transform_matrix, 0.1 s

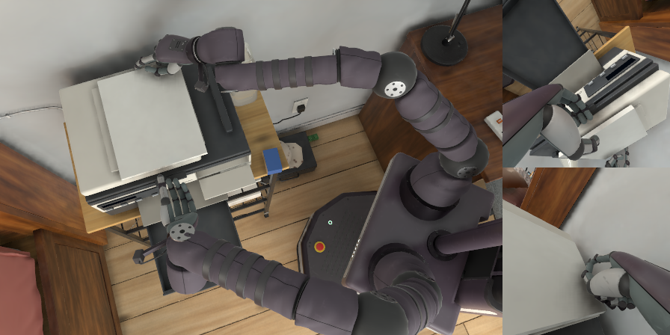R 865 -42 1066, 32 6 -94, 93 18 33, 0, tips 34 89 105, 29 118 140, 5 32 67, -9 29 61, -21 31 56. L 714 226 1086, 70 -71 0, 0 0 100, 30, tips 15 -20 139, 21 -64 141, 4 -65 140, -12 -65 136, -27 -68 121. Camera 424 349 1977, 13 -27 -95, -90 -44 1
right matrix: -0.187 0.928 0.322 0.865 0.982 0.177 0.060 -0.042 -0.001 0.328 -0.945 1.066; gripper: 0.000; thumb: 0.034 0.089 0.105; index: 0.029 0.118 0.140; middle: 0.005 0.032 0.067; ring: -0.009 0.029 0.061; little: -0.021 0.031 0.056
left matrix: 0.710 0.001 0.705 0.714 0.705 -0.001 -0.710 0.226 0.000 1.000 -0.002 1.086; gripper: 0.030; thumb: 0.015 -0.020 0.139; index: 0.021 -0.064 0.141; middle: 0.004 -0.065 0.140; ring: -0.012 -0.065 0.136; little: -0.027 -0.068 0.121

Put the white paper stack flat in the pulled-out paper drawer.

right matrix: -0.189 0.929 0.319 0.839 0.982 0.179 0.059 -0.017 -0.002 0.325 -0.946 1.065; thumb: 0.035 0.089 0.105; index: 0.030 0.118 0.140
left matrix: 0.709 0.000 0.705 0.722 0.705 -0.002 -0.709 0.218 0.001 1.000 -0.001 1.086; thumb: 0.015 -0.019 0.139; index: 0.021 -0.065 0.141; ring: -0.013 -0.065 0.136
